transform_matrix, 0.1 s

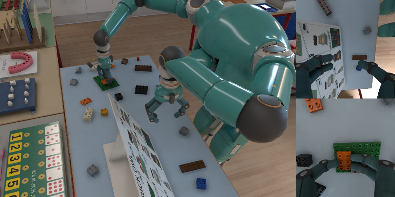R 475 -330 33, 0 2 -100, 24 -97 -2, 24, tips 0 -23 130, 12 18 131, -12 18 131. L 353 162 202, 0 0 -100, -99 13 0, 56, tips 0 37 134, 12 -36 136, -12 -36 136. Base. Camera 618 707 804, -26 -71 -65, -95 32 3
right matrix: 0.972 0.235 -0.003 0.475 0.235 -0.972 0.023 -0.330 0.002 -0.023 -1.000 0.033; gripper: 0.024; thumb: 0.000 -0.023 0.130; index: 0.012 0.018 0.131; middle: -0.012 0.018 0.131
left matrix: -0.126 -0.992 -0.002 0.353 -0.992 0.126 -0.003 0.162 0.003 0.001 -1.000 0.202; gripper: 0.056; thumb: 0.000 0.037 0.134; index: 0.012 -0.036 0.136; middle: -0.012 -0.036 0.136
base: 0.000 0.000 0.000

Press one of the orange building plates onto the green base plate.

right matrix: 0.972 0.235 -0.005 0.476 0.235 -0.972 0.028 -0.331 0.002 -0.028 -1.000 0.020; gripper: 0.009; thumb: 0.000 -0.020 0.128; index: 0.012 0.015 0.130; middle: -0.012 0.015 0.130
left matrix: -0.126 -0.992 -0.001 0.352 -0.992 0.126 -0.003 0.161 0.003 0.001 -1.000 0.202
